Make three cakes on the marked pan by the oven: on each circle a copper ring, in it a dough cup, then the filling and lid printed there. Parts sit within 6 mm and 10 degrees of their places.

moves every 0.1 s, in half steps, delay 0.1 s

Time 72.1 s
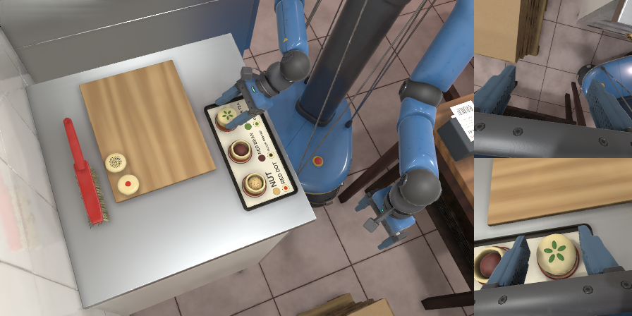C567 R516758386429565471462499592065e559727483 L609753312495599488458509590094e638723390

R423488461498510501500
R409490453498512501500
R405492451500512503500
R403494451500512503500
R404496452500512503500
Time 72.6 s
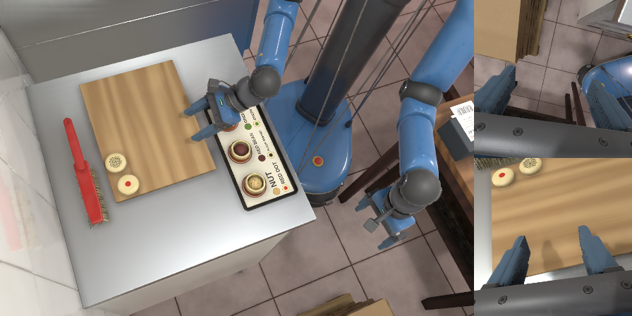C567 R494756374426563478471500596065e557726467 L609753312495599488458509590094e638723390

R404496452498512501500
R405496451498512501500
R405498451500512503500
R405500451500512503500
R407500453498512501500
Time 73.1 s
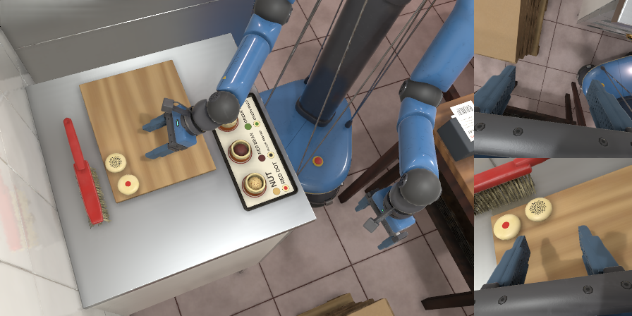C567 R467756361423562487483500599065e545719444 L609753312495599488458509590094e638723390

R415500457498512501500
R436500468500508503500
R459500479500504500500
R483500490500502500500
R498498497
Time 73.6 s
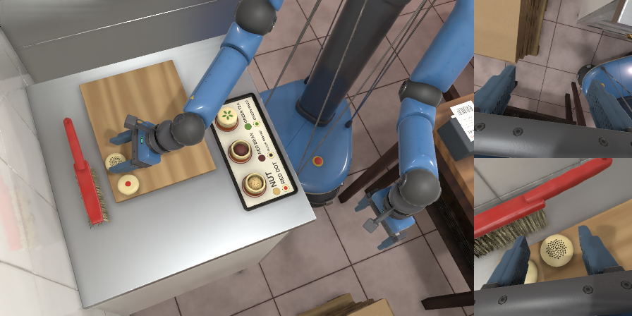C567 R449756352421561493491500600065e532706426 L609754312495599488458509590094e638723390

hold
hold
R496506501
R492518499
R492530499
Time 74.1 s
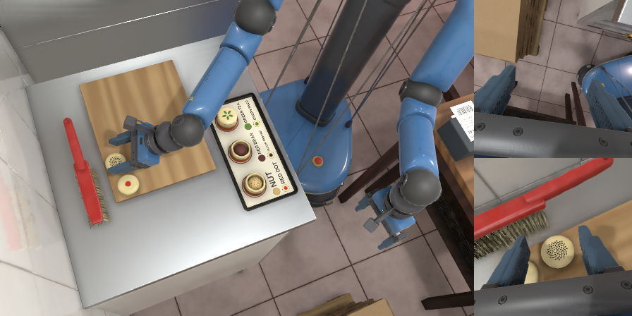C567 R448757352421561493491500600065e532705425 L609753312495599488458509590094e638723390

R493538500
R496532501
R500518500
R502508499
R502502499
